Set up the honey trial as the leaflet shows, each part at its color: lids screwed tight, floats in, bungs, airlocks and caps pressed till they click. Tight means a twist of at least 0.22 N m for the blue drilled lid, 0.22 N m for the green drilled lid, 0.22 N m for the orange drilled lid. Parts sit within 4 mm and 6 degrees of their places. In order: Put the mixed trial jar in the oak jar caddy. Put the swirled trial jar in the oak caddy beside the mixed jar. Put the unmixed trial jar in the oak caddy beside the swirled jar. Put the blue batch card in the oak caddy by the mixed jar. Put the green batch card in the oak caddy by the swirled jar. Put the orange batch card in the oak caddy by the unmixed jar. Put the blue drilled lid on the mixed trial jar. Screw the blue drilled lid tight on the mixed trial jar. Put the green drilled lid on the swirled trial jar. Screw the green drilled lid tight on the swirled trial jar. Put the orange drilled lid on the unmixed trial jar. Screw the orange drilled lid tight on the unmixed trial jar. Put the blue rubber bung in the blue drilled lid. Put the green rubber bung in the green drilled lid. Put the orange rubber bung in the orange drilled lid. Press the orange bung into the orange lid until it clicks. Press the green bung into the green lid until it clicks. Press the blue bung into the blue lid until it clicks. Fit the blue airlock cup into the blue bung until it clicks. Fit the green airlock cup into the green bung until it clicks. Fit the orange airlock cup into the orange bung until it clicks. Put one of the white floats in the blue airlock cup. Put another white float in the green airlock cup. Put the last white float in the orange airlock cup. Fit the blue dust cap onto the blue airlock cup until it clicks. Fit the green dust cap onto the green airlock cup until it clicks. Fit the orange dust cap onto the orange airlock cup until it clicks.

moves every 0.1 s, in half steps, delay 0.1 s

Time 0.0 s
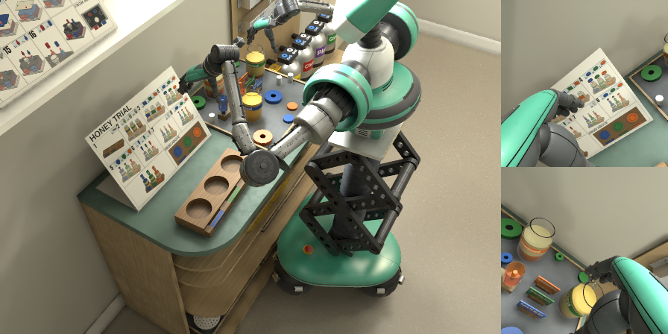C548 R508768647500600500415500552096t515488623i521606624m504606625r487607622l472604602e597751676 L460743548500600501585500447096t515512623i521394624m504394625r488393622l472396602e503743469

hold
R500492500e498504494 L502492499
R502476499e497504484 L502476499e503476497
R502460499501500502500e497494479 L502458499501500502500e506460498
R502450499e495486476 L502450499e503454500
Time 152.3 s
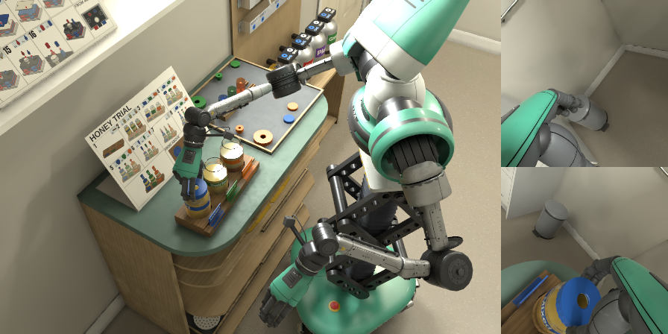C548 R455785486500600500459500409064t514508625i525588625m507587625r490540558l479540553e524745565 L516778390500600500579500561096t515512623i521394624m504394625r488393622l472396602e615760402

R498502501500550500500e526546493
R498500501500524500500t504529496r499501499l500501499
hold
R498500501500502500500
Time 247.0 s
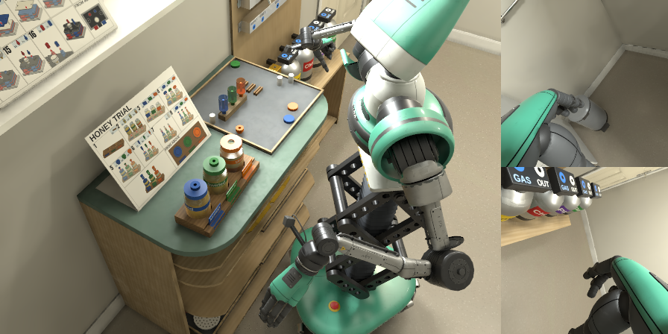C548 R578807676551585490520500598090t515491624i522602625m506589625r490540566l479539560e618726628 L516777390500600500579500561096t515512623i521394624m504394625r488393622l472396602e616759402

Rt500497499m501517500
hold
R499496498t500502500i500493501m500496500
R488486486501496502500t500507501i500487501m500488500
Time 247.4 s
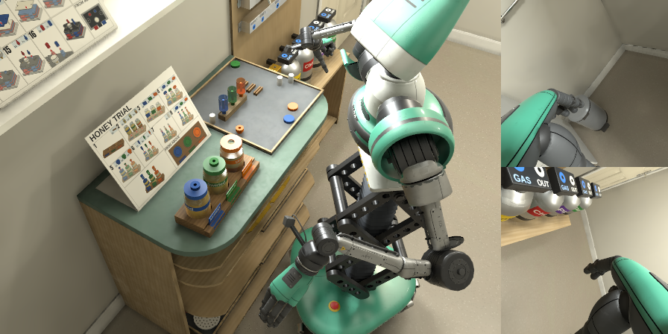C548 R578807676551585490520500598096t515489623i524604624m506605625r490540566l479539560e618726628 L516777390500600500579500561096t515512623i521394624m504394625r488393622l472396602e616759402

R472476471500492503500t500513501i500485501m500488500
R452476449501482507500t500515501i500487500m500488500
R434484428502474511500t500513500i500487500m500488500
R421492415502468514500t500512500i500488500m500488500e491484508
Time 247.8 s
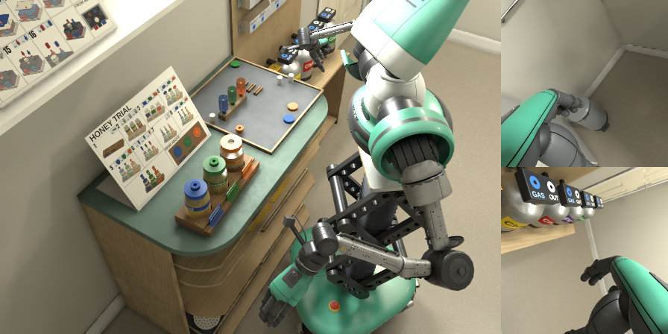C548 R568803666547588497507499600067t515505624i524585625m506588625r490540566l479539560e620724627 L516777390500600500579500561096t515512623i521394624m504394625r488393622l472396602e616759402

R417498411499464514500t500513500i500494500m500488500e464458523
R415504409498462515500t500511500i500495500m500495500e447444531
R415508407496462514500t500503500i500496500m500495500e439460527
R415504407495464515500t500502500m500497500e435472523
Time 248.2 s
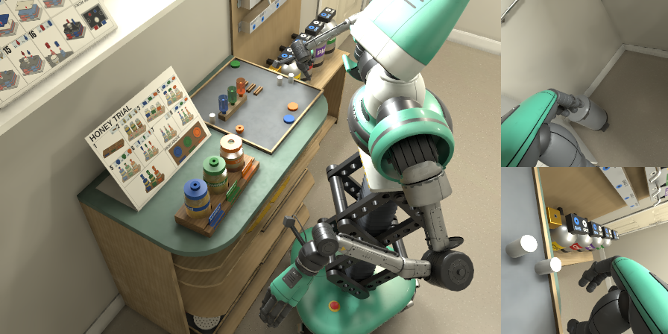C548 R549804647537593508479499598046t515517624i524577625m506578625r490540566l479539560e609715633 L516777390500600500579500561096t515512623i521394624m504394625r488393622l472396602e615759402

R417504408495464515500t500503500r500500499e435486517
R417502408493464514500t501517497i499492499m500492498r500500497l500500498
R415500409492462515500t500502500i500499500m500499500r499500500l501500500
R414496411492462515500t500497500i500501500m500501500r500500501
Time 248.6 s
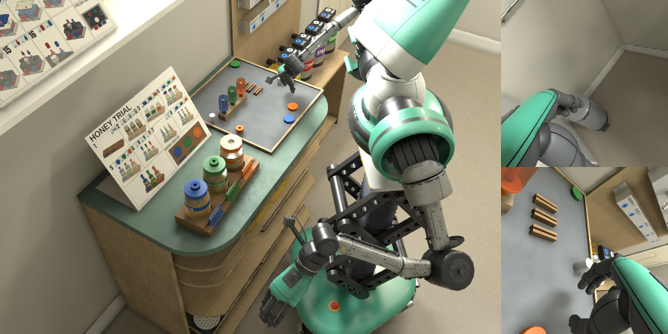C548 R530804626524596513453500588030t516526623i523571625m506571624r490540564l479539559e595714635 L516778390500600500579500561096t515512623i521394624m504394625r488393622l472396602e616759402

R417494411491464514500m500504501l500500501
R417492411489464512500
R417492411489462512500i500501500
R415492412489462512500
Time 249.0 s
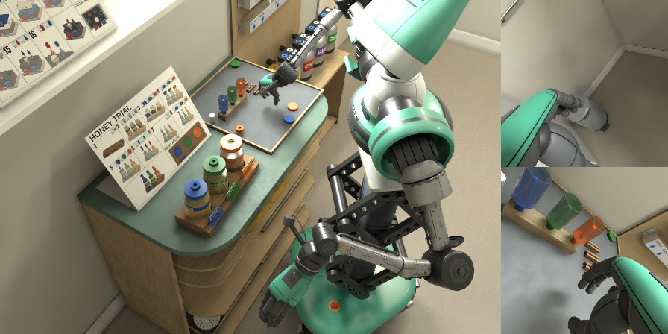C548 R512803607511599511430500572041t515519624i523575625m506575625r490540566l479539560e579714635 L516777390500600500579500561096t515512623i521394624m504394625r488393622l472396602e616759402

R415492412488464511500
R418496415488464511500
R422500420487466509500
R436506436490472506500
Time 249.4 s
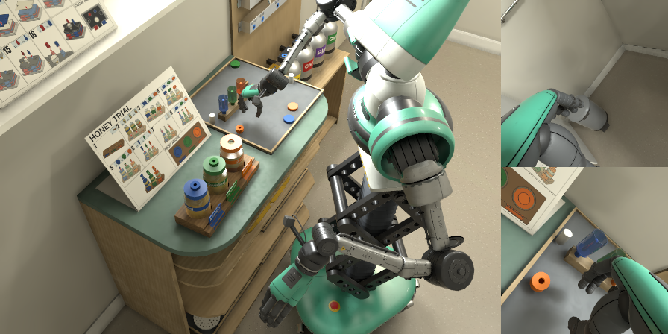C548 R493803588503600504414501551042t515518624i523575625m506575625r490540566l479539560e564715631 L516778390500600500579500561096t515512623i521394624m504394625r488393622l472396602e616759402

R455510454491480505500
R473512476
R489512491
R497508497
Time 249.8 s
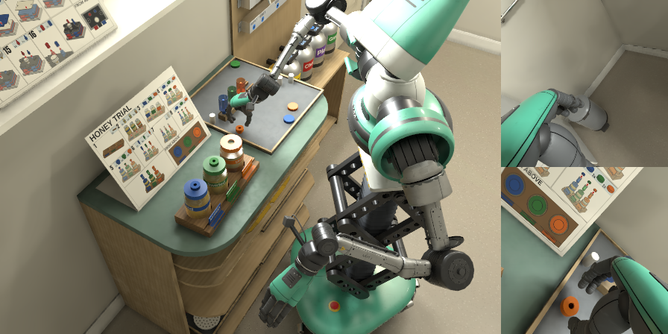C548 R487805581501600500410501543042t515518624i523575625m506575625r490540566l479539560e557716628 L516778390500600500579500561096t515512623i521394624m504394625r488393622l472396602e616759402

hold
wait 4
R500498503
hold
hold
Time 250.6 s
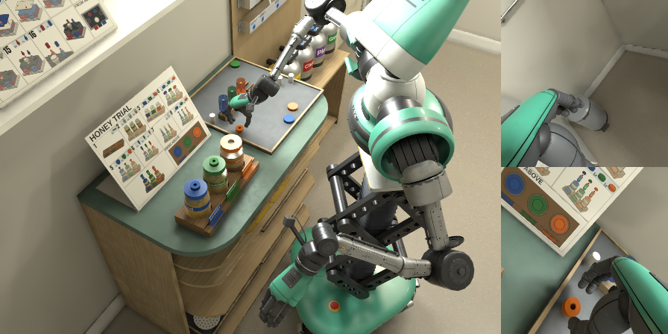C548 R486805581500600500410500543042t515518624i523575625m506575625r490540566l479539560e557716628 L516777390500600500579500561096t515512623i521394624m504394625r488393622l472396602e616759402

hold
R502514499
R502526499
R502530499
R501526502
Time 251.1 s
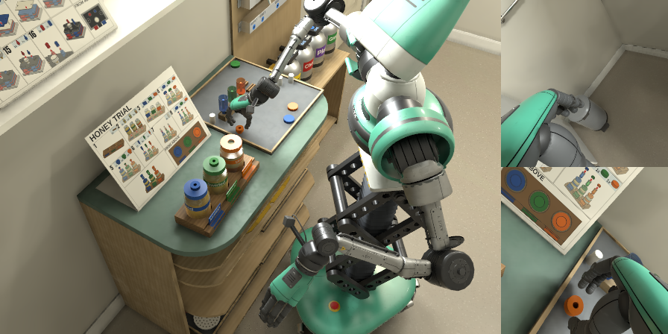C548 R487809581500600500410500543042t515518624i523575625m506575625r490540566l479539560e556717627 L516778390500600500579500561096t515512623i521394624m504394625r488393622l472396602e616759402

R501516502
hold
hold
hold
